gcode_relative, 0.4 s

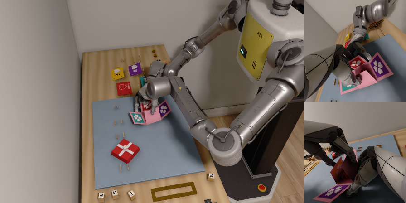R 576 -18 29, -10 84 -53, 99 10 -4, 73, tips 9 -10 133, 16 111 135, 7 47 80, -11 43 71. L 572 3 72, 0 0 -100, -31 95 0, 35, tips 13 -15 134, 16 -85 135, 7 -47 75, -11 -44 66. Base. Camera 720 895 942, -13 -72 -68, -98 18 0

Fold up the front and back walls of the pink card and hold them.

T1 G91 G1 X0.0 Y0.0 Z0.0 A0.0 B0.0 C0.0 S73.7
T2 G91 G1 X0.1 Y3.5 Z-14.1 A0.0 B0.0 C0.0 S27.6
T2 M100 (thumb) 0.4 -2.7 0.1
T2 M100 (index) -0.4 2.6 0.1
T2 M100 (middle) 0.0 -0.1 -1.4
